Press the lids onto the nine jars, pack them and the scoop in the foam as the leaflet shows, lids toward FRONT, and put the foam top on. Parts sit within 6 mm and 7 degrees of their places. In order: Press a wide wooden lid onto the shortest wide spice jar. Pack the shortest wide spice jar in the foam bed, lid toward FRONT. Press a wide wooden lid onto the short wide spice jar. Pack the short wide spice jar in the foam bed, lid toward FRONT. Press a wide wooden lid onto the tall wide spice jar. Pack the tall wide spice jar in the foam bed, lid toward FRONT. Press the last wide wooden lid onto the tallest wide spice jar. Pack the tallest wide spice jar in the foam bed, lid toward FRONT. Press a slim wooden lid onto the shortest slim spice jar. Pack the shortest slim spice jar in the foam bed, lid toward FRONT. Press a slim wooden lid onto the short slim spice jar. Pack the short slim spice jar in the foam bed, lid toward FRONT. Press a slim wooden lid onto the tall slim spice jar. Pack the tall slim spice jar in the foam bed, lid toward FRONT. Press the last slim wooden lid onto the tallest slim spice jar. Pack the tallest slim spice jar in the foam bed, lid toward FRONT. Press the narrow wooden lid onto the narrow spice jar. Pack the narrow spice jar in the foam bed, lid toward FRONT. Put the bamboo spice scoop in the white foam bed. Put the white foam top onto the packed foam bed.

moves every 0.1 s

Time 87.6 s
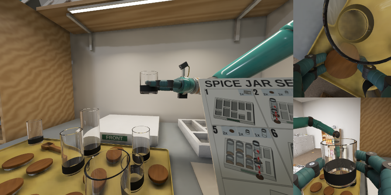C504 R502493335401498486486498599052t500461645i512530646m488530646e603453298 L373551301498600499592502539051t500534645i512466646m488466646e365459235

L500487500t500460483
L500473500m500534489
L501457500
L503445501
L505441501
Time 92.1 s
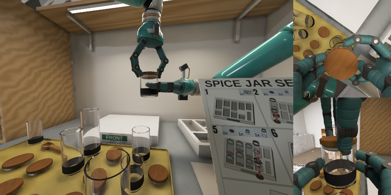C504 R502495335401499486486498599052t500461645i512530646m488530646e603453298 L501484333496600500592503539051t500534644i512466646m488466646e443437290

L499511500
L499503500
L500495500
L500494499
L500495499
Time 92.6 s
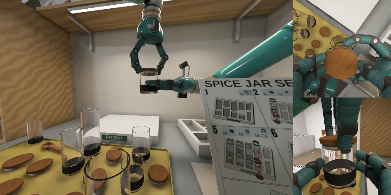C504 R502492335401497486486498599052t500461645i512530646m488530646e603453298 L501481333496600500592504539051t500534645i512466646m488466646e444436290

hold
L500499500
hold
hold
hold
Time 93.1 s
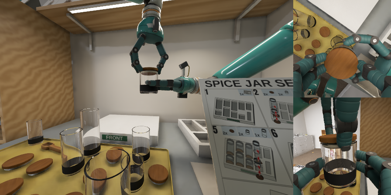C504 R502492335401498486486498599052t500461645i512530646m488530646e603453298 L501481333496600500592504538051t500534645i512466646m488466646e444436289

hold
hold
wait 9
L500502500t500465487i500528492m500528492
L500504500t500485497i500512498m500512498
L500503500t500501500i500499500m500499500
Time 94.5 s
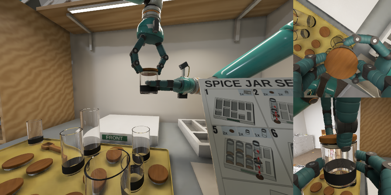C504 R502493335401498486486498599052t500461645i512530646m488530646e603453298 L501481333496600500592504538052t500534645i512465646m488465646e444436290

L500502500t500502500i500498500m500498500
L500504500499500499500t500503500i500497500m500497500
L500506500499500498500t500503500i500497500m500497500
L500505500t500506500i500494500m500494500
Li500496500m500496500
